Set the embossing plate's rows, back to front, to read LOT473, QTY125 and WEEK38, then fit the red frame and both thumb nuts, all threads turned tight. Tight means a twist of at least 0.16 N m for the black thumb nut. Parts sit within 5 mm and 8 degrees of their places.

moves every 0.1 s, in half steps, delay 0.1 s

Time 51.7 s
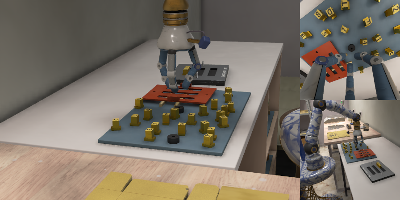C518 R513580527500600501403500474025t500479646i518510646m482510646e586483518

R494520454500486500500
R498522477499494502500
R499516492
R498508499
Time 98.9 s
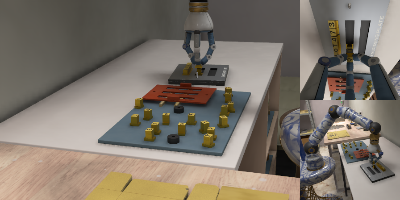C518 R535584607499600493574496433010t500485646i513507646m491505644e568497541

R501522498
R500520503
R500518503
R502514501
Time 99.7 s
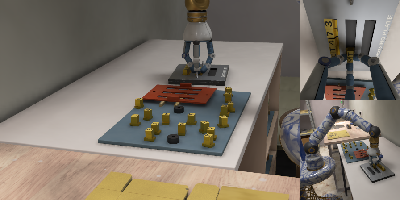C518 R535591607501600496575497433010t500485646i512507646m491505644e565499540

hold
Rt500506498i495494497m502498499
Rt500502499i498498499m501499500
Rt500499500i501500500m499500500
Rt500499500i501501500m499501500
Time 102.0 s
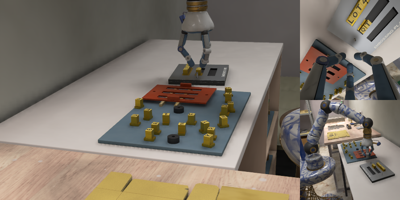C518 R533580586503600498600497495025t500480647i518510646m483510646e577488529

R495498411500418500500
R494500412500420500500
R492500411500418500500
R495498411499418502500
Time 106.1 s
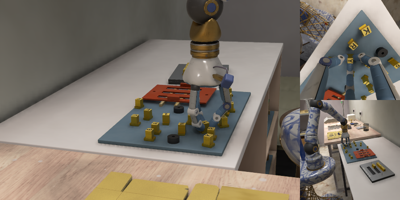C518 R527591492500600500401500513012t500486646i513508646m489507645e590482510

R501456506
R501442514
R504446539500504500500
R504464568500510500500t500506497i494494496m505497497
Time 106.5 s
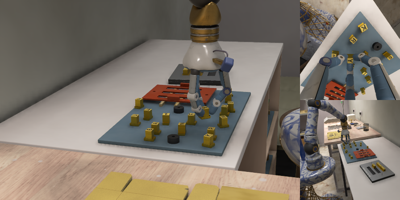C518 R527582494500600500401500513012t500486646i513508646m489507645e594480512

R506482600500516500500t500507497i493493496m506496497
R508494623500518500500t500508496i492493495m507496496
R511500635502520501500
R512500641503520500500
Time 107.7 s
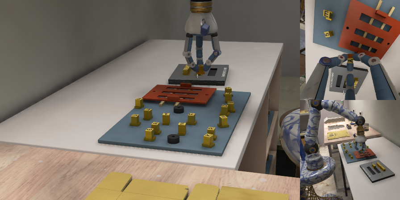C518 R533579573500600500414500551011t500486646i513508646m490506645e593480528

R510500640500520500500
R509500634502520501500
R510504621502518501500
R506508603503516500500
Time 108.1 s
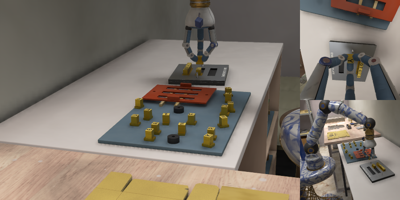C518 R536579602500600499422500563011t500486646i513508646m490506645e583486540

R503516569503510500500
R501520540502506501500i493492495m505495496
R502518517
R501512506
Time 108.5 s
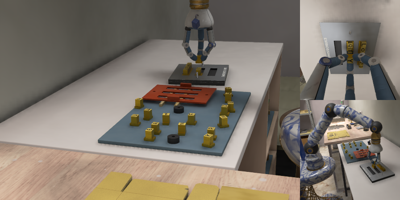C518 R537582615500600499427500568011t500486646i513508646m490506645e577493549

hold
hold
hold
Rm505496498
hold
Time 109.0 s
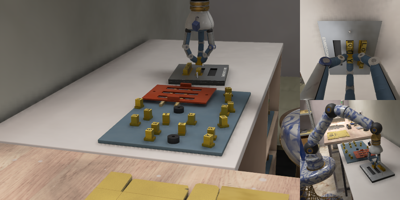C518 R537583615500600500427500568011t500486646i513507646m490506644e577493550

hold
R502508507492498501500
R504518511483496502500
R504524511484496500500
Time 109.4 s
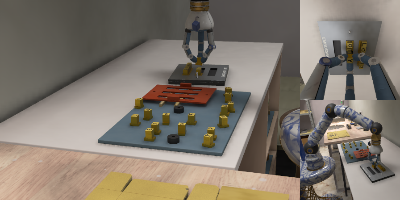C518 R537584615499600498426501568012t500486646i513507646m489506645e576494551

R502522501
R501520496
R500518497
R498516496
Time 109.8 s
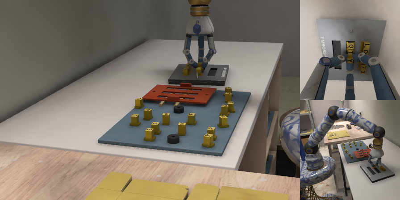C518 R537589616500600491425505566012t500486646i513507646m489506645e575497555

R498512493
R499506494t501509496i493492496
hold
hold
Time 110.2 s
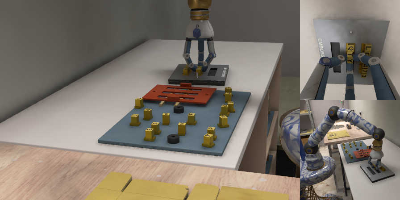C518 R537591615499600491425505566011t500486646i513508645m489506645e574497555

hold
Rt500504498i496496498m502498499
Rt500499500i499500500m501500500
Ri501500500m499500500
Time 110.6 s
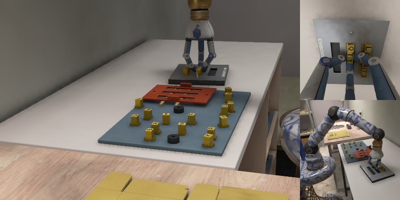C518 R537591615499600491425505566012t500486646i513508646m489506645e574497555

Rt500499500i502500500m499501500
Rt500498500i502501500m498501500
Rt500497500i503501500m497502500
Rt500496500i503501500m497502500
Rm497502500
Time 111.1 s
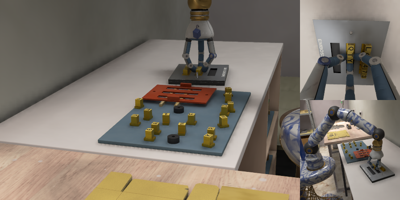C518 R537591615499600491425505566017t500483646i516509646m487507645e574497555

R500500500
hold
R500494500
R500484500
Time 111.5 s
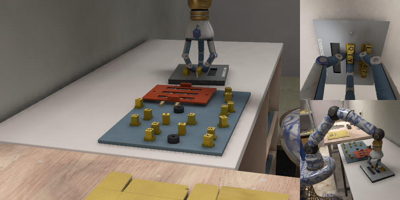C518 R537591615499600491425505566022t500480646i517510646m484509645e574497555

R499468494500498500500m499500500
R496450486500496500500t500499500m498501501
R489448466500486500500
R484462438503474500500
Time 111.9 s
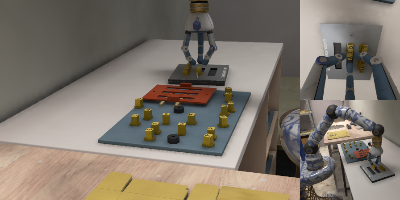C518 R536583613499600492424505564024t500480646i518510646m483509646e576495553

R475482407503460500500
R468494384503450500500
R462498369503444500500
R463498364502444501500e518476440
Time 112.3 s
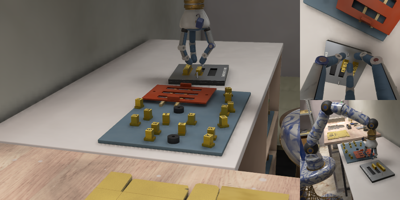C518 R531580593501600494408504539025t500479646i518510646m483510646e581488543

R462500363502442501500
R462500360502442501500
R462500363502442501500
R465500366500444500500
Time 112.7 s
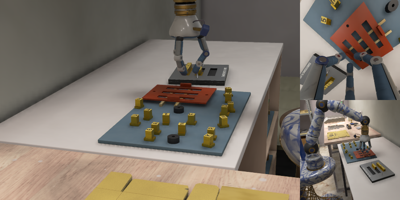C518 R523580565502600497400502499025t500479646i518510646m483510646e585484531

R463500362502442501500
R462498363500442503500
R462498366500442503500
R462500366500442503500
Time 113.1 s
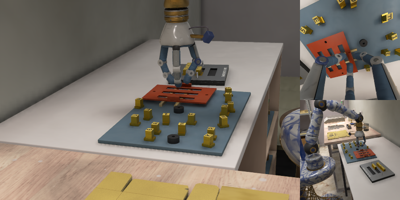C518 R515580537502600500409502458025t500479646i518510646m483510646e586483524

R466504374500448503500
R470506388497454503500
R477514414497464503500
R486522445499476502500
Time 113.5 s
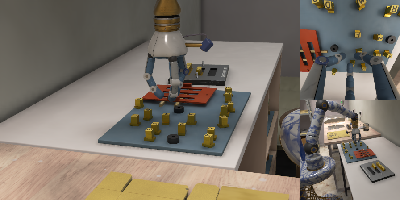C518 R508581512501600500430501428025t500479646i518510646m483510646e582485518

R493522474499488502500
R498516490
R500508500
hold
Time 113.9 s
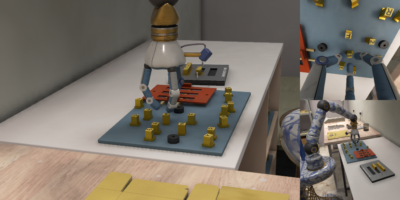C518 R506585506500600500436500423025t500479646i518510646m483510646e579487515

hold
R500500500
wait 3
R500514500t500505500i497498500m504498500
R500526503501498498500
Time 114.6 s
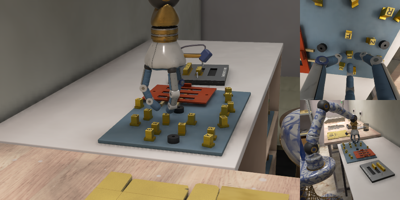C518 R506585507500600500436500423025t500479646i518510646m483510646e579487515

R500530503t500505500i496498500
R500522500t500503500i496498500m503498500
Rt500502499i497499499m503498499
R500504500t500505498i494496497m507496497
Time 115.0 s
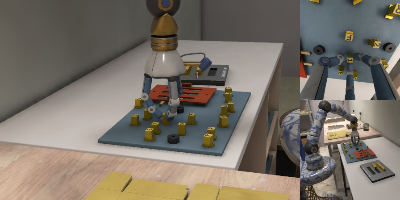C518 R506590507500600501437501423016t500484647i514508646m486508646e576488515

Rt500508495i491494494m510494494
Rt500508496m509495495
Rt500506497i493495496m507496496
Rt500504499i495497498m504498498
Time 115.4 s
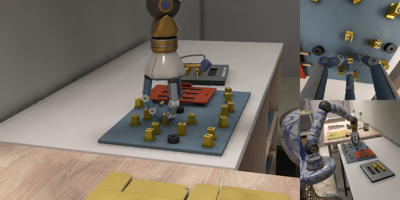C518 R506591507500600501437501423013t500486645i513508645m488507645e576488515

hold
Rt500505498i495496498
R500498500
R500492500
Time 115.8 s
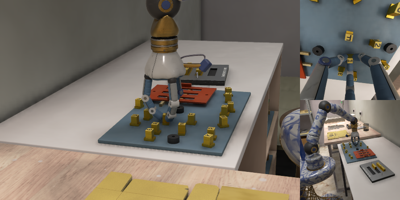C518 R506591507500600501437501423013t500485646i513508646m488507646e576488515

R500480500
R502458504499502502500
R503444513500506500500
R508448535500514500500
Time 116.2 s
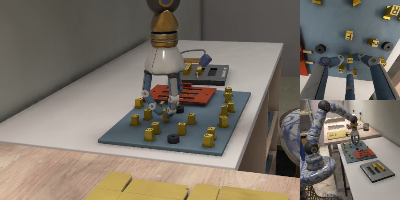C518 R506587507500600500436500423013t500485646i513508646m488507646e578487516

R516464559500524500500i494495496m505496497
R525480590500536500500t500506497i493494496m506496497
R530494609500546500500t500507497i492493495m507495496
R533500625501552498500t500506497i494494496m506496497
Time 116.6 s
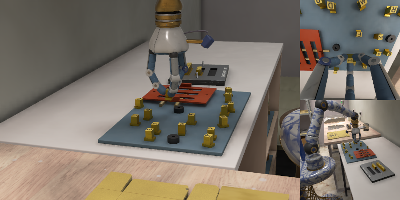C518 R509579518500600500425500434013t500485646i513508646m488507645e584484519

R536500630501554498500i493494496
R537498628500554500500t500507497m507496497
R536498630500554500500i492493495m507495496e505498522
R535500629501554498500
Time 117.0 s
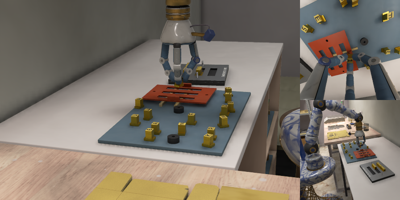C518 R517579545500600500405500467013t500485646i513507646m488507645e588482526

R533500627501554498500
R536500630501554498500t500506497i494495496m505497497
R536500630502552501500t500505497i495496497m503498498
R535500629503552500500
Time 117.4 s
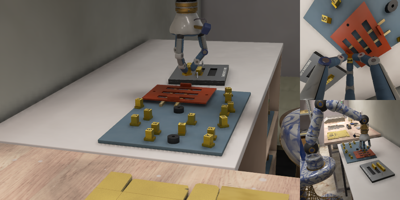C518 R524578572500600499400500506013t500485646i513507645m489506645e586483532

R536498630503554500500t500506498i494495497m504497498
R535498629500554500500t500506497i494494496m505496497
R534500623500552500500t500507497i493494496m506496497
R531506608502544501500t500508496i492493495
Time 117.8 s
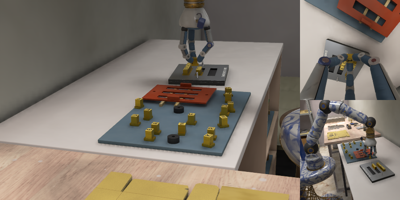C518 R532578598500600499410500544013t500485646i513507645m488507645e582487541

R526510588503536500500
R518516561503526500500
R508520535502516501500m506495497
R504516514
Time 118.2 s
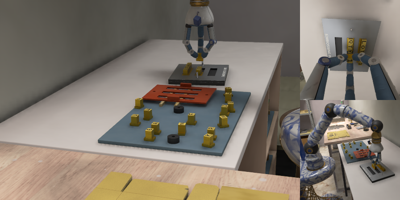C518 R537580617500600500425501566013t500485646i513507645m488507645e577493551

R500510503
hold
hold
hold
